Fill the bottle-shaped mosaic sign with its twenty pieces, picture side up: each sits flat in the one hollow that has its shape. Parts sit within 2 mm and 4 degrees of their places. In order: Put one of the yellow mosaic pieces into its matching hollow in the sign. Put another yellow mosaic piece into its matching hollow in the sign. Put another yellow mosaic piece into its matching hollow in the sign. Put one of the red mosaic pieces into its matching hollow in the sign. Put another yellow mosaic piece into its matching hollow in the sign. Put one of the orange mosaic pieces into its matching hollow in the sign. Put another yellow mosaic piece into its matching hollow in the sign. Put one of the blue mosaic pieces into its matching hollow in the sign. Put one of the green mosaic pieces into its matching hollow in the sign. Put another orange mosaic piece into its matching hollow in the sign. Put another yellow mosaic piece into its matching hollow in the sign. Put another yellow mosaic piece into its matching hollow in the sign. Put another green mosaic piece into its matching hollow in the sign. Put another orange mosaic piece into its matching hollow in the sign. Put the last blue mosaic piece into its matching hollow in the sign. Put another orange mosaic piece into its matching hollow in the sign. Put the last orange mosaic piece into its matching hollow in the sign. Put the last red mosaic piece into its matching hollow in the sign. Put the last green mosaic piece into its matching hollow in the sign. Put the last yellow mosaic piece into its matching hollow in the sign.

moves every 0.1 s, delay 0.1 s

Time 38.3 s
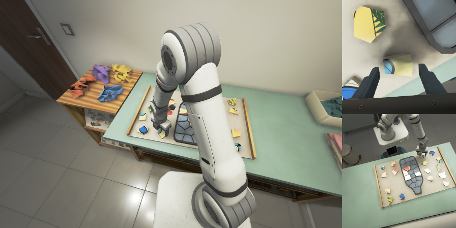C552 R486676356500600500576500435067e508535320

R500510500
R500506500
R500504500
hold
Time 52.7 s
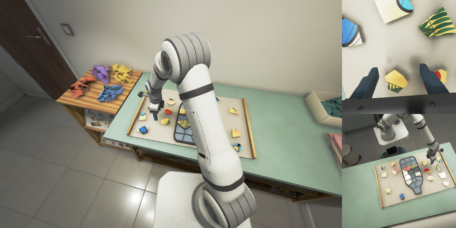C552 R472669385500600499509501600070e505543328

R455506510500483500500
R465508508500486501500
R477508506500491501500
R486507504500495501500
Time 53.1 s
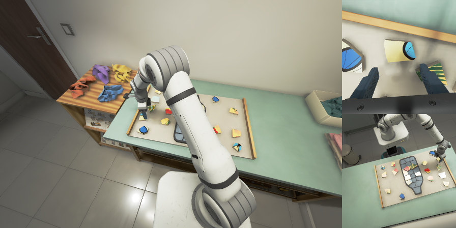C552 R456672388500600499488501599070e496551331

R493504502
R498501500
hold
hold
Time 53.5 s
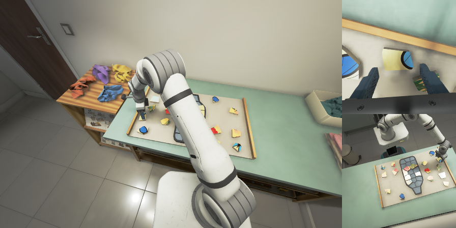C552 R454673389499600499486501599070e495553331

R500506500
R500512499
R500514499
R500512500
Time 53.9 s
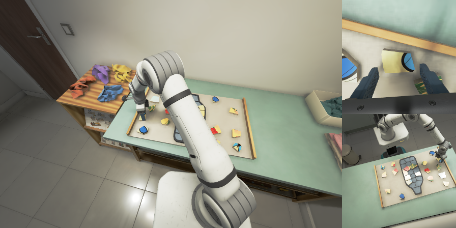C552 R454677388500600499486501599070e494555333

R501510500
R501507500
R500504500
hold
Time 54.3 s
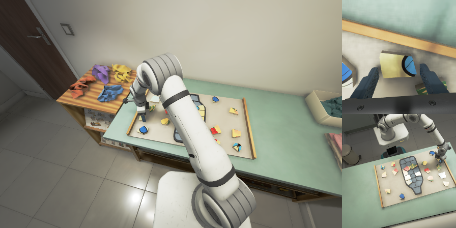C552 R454680388499600499486501599070e493557334

hold
R500500499500500500471
hold
R500500500
hold
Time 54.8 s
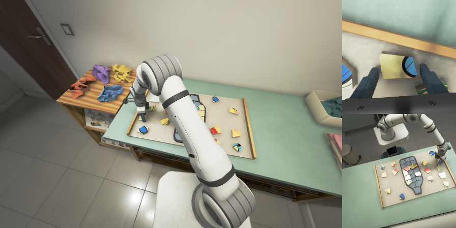C552 R454681388499600499486501599062e493557334

hold
hold
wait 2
R500492500
R501484500
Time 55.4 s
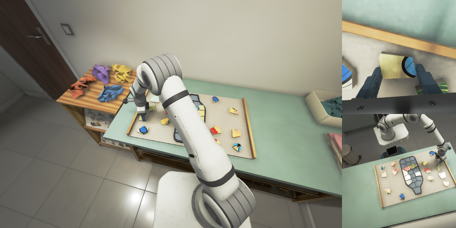C552 R454680388500600499486501599058e494556334

R504479500500503500500
R508479502500507499500
R515482504500513500500
R523487506500520500500
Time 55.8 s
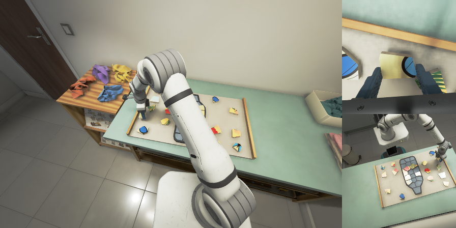C552 R457672389500600499493501600058e497551331

R533491508500527500500
R539495509500533500500
R541497510500535500500
R541499511500535500500
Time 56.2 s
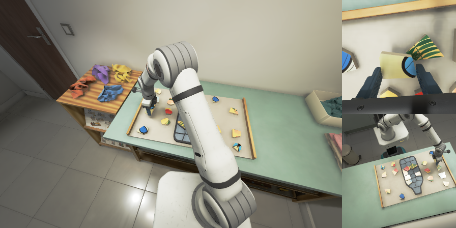C552 R471669393499600500536501593058e506547332

R541500511500535500500
R541500510500535500500
R541499510500535499500
R541499510500535499500
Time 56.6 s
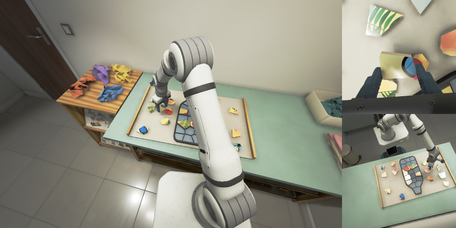C552 R489669397499600500579501562058e515545335

R541500510500535500500
R542500510500535500500
R541501510500535500500
R540503510500534500500
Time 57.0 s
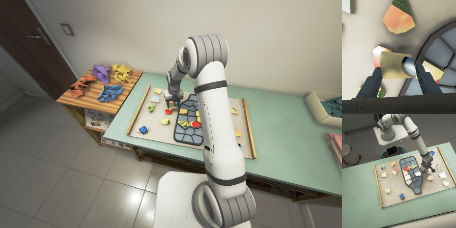C552 R507669402499600500599501513058e525545337

R534506509500529500500
R527508507500523500500
R518508504500515499500
R511506503500509499500
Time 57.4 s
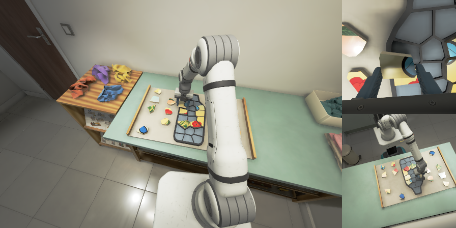C552 R521672406499600500596501473058e531547340

hold
R501501500501501500500
hold
hold
